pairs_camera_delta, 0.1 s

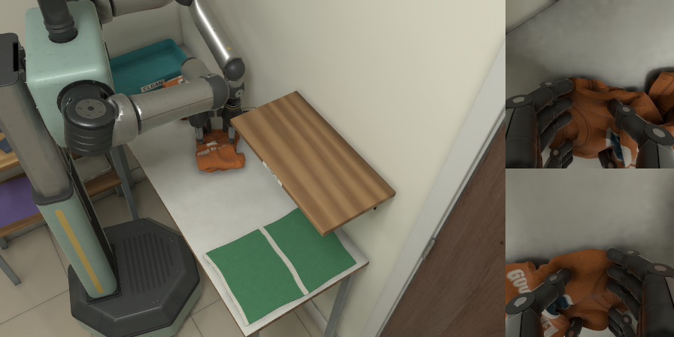R -183 -120 1819, 8 62 78, -2 -78 62, 43, tips 0 -31 145, 23 29 147, 0 30 147, -23 29 147. L -79 -123 1821, -6 63 78, 3 78 -63, 42, tips 0 31 145, 23 -29 147, 0 -29 147, -23 -29 146. Base. Camera 2130, 1 -62 -78

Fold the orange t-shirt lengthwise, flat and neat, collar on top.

R: position x=+1 y=+7 z=-3 grip=-10 thumb thumb_x=+0 thumb_y=+4 thumb_z=+0 index index_x=+0 index_y=-5 index_z=+0 middle middle_x=+0 middle_y=-4 middle_z=+0 ring ring_x=+0 ring_y=-5 ring_z=+0 | L: position x=+0 y=+7 z=-3 rotation rx=+0.3 ry=-0.1 rz=+0.1 grip=-9 thumb thumb_x=+0 thumb_y=-4 thumb_z=+0 index index_x=+0 index_y=+5 index_z=+0 middle middle_x=+0 middle_y=+5 middle_z=+0 ring ring_x=+0 ring_y=+4 ring_z=+0 | base forward=+0 left=+0 turn_left=+0.0
